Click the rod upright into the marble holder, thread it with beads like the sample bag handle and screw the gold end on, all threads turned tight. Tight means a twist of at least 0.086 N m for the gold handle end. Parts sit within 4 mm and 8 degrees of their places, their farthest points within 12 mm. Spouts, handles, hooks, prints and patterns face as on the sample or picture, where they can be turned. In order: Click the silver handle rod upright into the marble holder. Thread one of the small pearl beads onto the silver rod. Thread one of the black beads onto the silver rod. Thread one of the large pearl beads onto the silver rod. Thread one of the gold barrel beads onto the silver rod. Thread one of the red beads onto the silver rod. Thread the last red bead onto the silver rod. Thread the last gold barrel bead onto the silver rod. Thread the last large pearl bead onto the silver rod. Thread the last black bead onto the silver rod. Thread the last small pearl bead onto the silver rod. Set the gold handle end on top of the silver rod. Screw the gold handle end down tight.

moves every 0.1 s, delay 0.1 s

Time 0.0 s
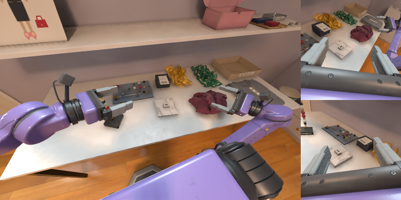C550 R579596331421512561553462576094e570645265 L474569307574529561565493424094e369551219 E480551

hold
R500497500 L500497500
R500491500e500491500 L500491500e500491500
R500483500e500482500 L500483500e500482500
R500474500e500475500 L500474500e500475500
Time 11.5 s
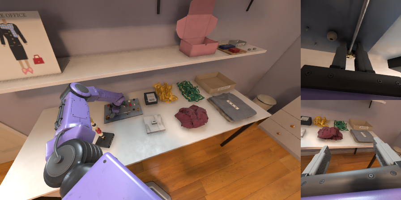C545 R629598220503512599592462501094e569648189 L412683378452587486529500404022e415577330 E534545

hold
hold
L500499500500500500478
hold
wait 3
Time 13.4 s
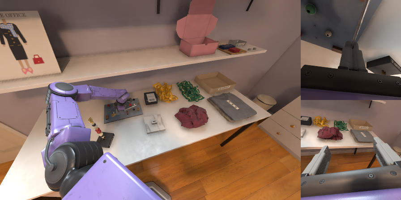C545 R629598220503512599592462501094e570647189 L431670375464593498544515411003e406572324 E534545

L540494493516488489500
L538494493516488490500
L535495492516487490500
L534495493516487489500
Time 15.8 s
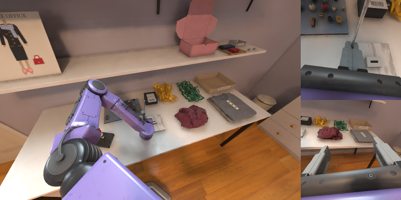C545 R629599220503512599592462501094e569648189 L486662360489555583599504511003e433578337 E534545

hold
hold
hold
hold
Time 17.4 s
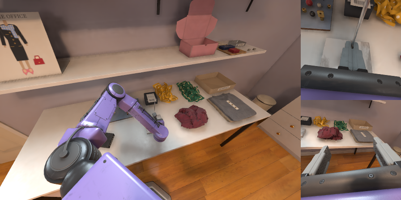C545 R629599220503512599592462501094e569648189 L505665362487550586599500515003e452583338 E534545

hold
hold
hold
L500501500
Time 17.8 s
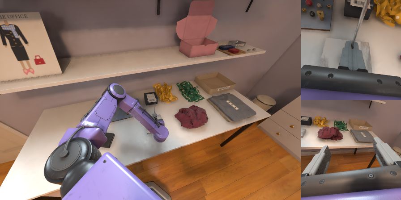C545 R629599220503512599592462501094e569648189 L505666362487549586599500515003e453584338 E534545

L500498500
L501499500
L501501500
L500503499
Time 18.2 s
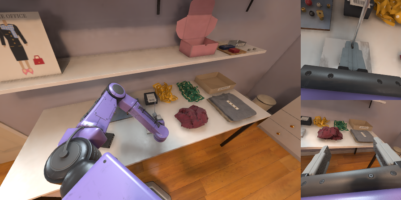C545 R629599220503512599592462502094e569648189 L505665361487550586599500515003e453583338 E534545

L500504499
hold
hold
hold
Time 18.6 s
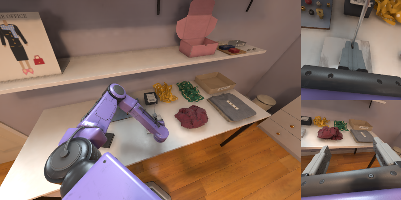C545 R629599220503512599592462501094e569648189 L505667361487550586599500515003e453584338 E534545

hold
L500504500
L500507500
L500510500
L500509500
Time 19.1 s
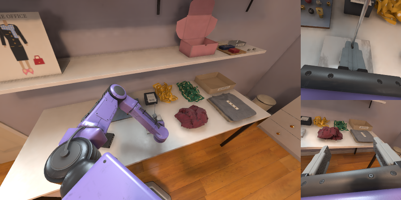C545 R629599220503512599592462501094e569648189 L505669361487550586599500515003e454586338 E534545

L500508500
L500507500
L500506500
L500508500
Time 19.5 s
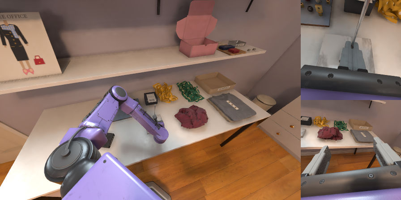C545 R629599220503512599592462501094e569648189 L505670362487549586599500515004e455587338 E534545

hold
hold
hold
L500505500
L500503500
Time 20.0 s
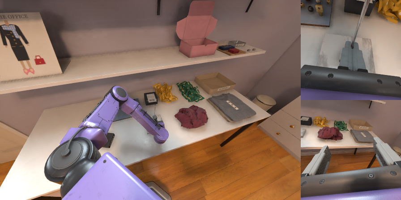C545 R629599220503512599592462501094e569648190 L505671362486549586599500516004e455587338 E534545

L500500500
L500498500
hold
hold
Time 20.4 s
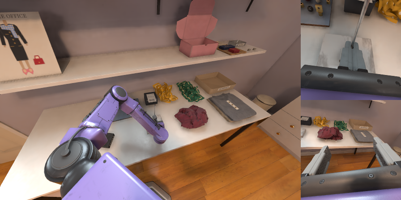C545 R629599220503512599592462502094e569648189 L505670361487549586599500515004e455587337 E534545

hold
L500498500499500500524
hold
hold
hold
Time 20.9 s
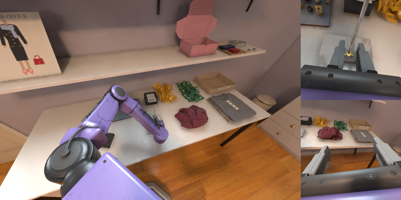C545 R629599220503512599592462501094e569648189 L505670362487550586599500515028e454586337 E534545

L500500496
L499499490
L496496479500499500500
L490494469500498500500
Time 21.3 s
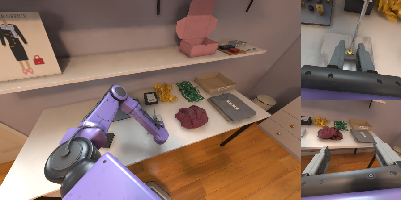C545 R629599220503512599592462502094e569648189 L505670359487550585599500515028e455586337 E534545

L478494466500495499500
L461495471499490499500
L446496482499485499500
L436497492498481499500
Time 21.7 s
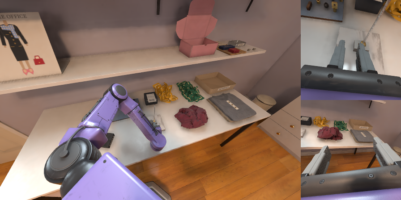C545 R629599220503512599592462501094e568648189 L493667348479551583597499525028e453583338 E534545

L433497501498479498500
L434498507498477498500
L438498513498477498500
L443498518498477498500
